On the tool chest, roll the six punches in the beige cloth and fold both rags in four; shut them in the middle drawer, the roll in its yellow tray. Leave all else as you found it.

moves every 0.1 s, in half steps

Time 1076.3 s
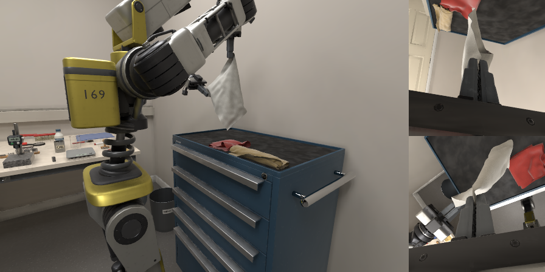C511 R527458479504594534526532409002e522441396 L504498505560558444571494570002e400471521

R494512497499530518500 L479484524514502511500
R494512497499530518500 L479484522512502511500
R494512497499528516500 L481482520512504511500
R494512497499528516500 L481482523514504511500
R494514497499530518500 L481482520514502511500
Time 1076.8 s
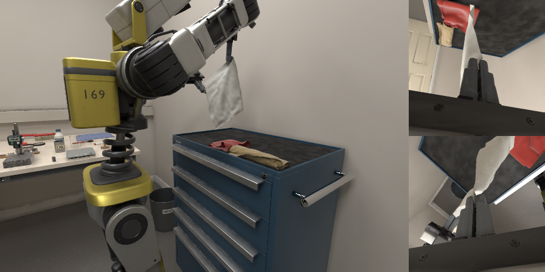C511 R526462478498594533495533406002e524442395 L498493511552570451573493568002e401467520

R494516497499530518500e508500491 L482482519513502510500
R493518499497530517500 L481484520512504511500
R493518499497530517500 L481484520513504513500e508476494
R494520500497528517500 L483484520514502511500e507474493
R492520500500528517500 L485484519514502511500
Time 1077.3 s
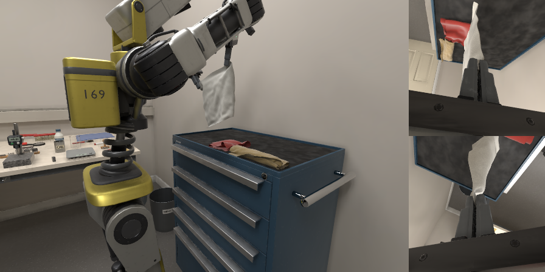C511 R524467478491594533464528411002e526443393 L493489516543580459575493565002e402462519

R490522502500530517500 L482484519513502513500
R492522500497530517500 L483484517512502511500
R492524500497528517500 L483484517513502510500
R492524503497530517500 L483484517514504511500
R492524503497530517500 L485484516513504513500
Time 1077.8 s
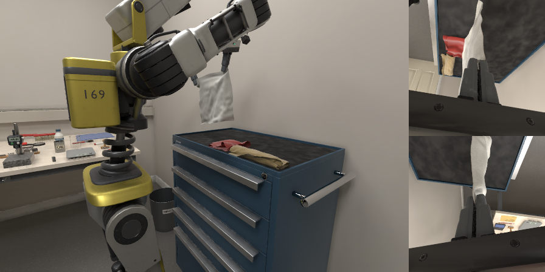C511 R521473478486593535437519425002e530445391 L489484521533589469578493562002e404458517

R490524504497530517500 L485484516512502511500
R489526503497530517500 L485484516513502510500
R487526504499528516500 L485484516514502511500
R490524504499526516500 L487484513512502511500
R496516501499518510500 L492488509507502507500
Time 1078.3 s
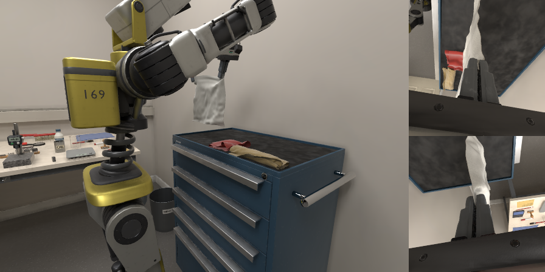C511 R518480480481590539418507444002e533447389 L485480525524595478580494560002e407453515

hold
hold
hold
hold
hold
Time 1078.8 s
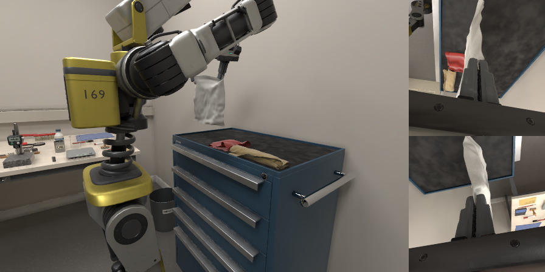C511 R517480480481590539417506445002e533448389 L485480525523595479580494560002e408453515

hold
hold
hold
hold
hold
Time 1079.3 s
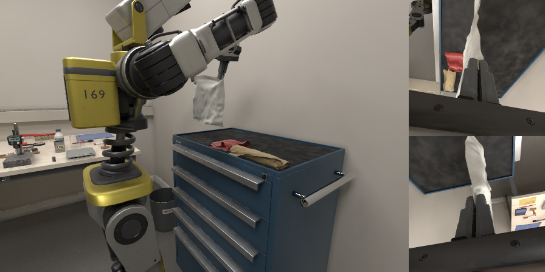C511 R517480480481590539417506445002e533448389 L485480525523595479580494560002e408453515

hold
hold
hold
hold
hold
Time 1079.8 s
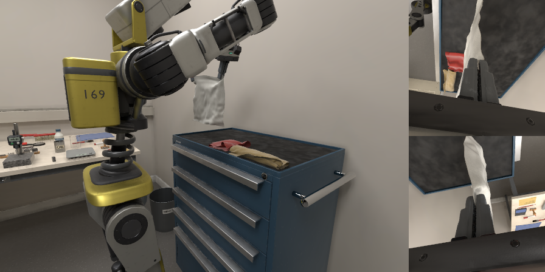C511 R517480480481590539417506445002e533448389 L485480525523595479580494560002e408453515

hold
hold
hold
hold
hold
